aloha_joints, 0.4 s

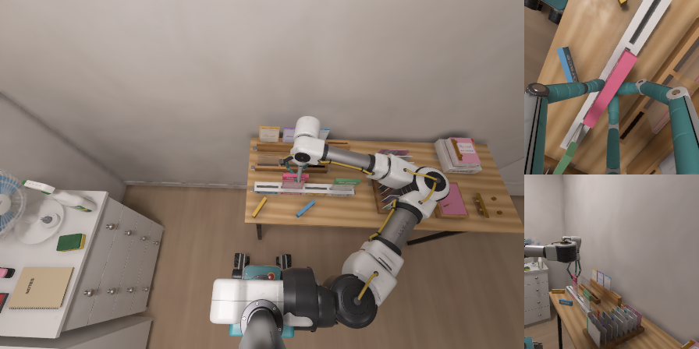R joints 93 46 -86 123 96 -94 78, 478 -134 183, -6 0 -100, 100 -1 -6, 12, tips 0 -16 199, 7 8 197, -7 8 197. Torso joints 361. Base. Camera 66 -6 1064, 43 2 -91, 3 -100 0
[1.616, 0.800, -1.499, 2.155, 1.680, -1.649, 1.370, 0.07, 0.000, -0.016, 0.199, 0.007, 0.008, 0.197, -0.007, 0.008, 0.197, 0.361, 0.000, 0.000, 0.000]

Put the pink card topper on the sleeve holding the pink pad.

[1.609, 0.787, -1.501, 2.119, 1.686, -1.650, 1.348, 0.00, 0.000, -0.005, 0.196, 0.001, 0.001, 0.194, -0.002, 0.001, 0.194, 0.361, 0.000, 0.000, 0.000]
